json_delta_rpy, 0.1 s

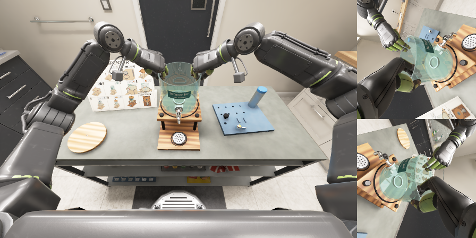R 566 -92 299, 50 -1 -86, 2 100 0, 0, tips 17 38 124, 27 51 125, 8 51 124, -10 43 56, -22 42 51. L 568 88 300, 50 -1 -87, 2 100 0, 0, tips 15 -43 123, 25 -56 125, 6 -56 124, -10 -43 56, -22 -42 51. Base. Head 0 52. Camera 101 0 598, 62 0 -79, 0 -100 0

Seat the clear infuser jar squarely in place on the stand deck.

{}
